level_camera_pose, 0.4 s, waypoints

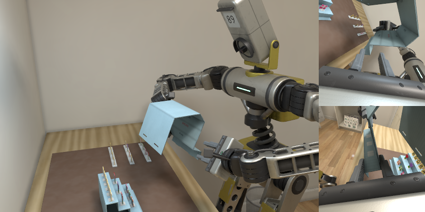R 46 406 964, 24 38 -89, -82 -41 -39, 36. L 131 387 789, -43 21 88, 50 -75 42, 35. Base. Camera 605, -1 29 96, 100 2 0
R511601491524538411418459461036 L533597447457521588550425542035 B500500500

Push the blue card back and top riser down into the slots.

R508607489528540413414471459027 L528594445455557569564466569065 B499500500
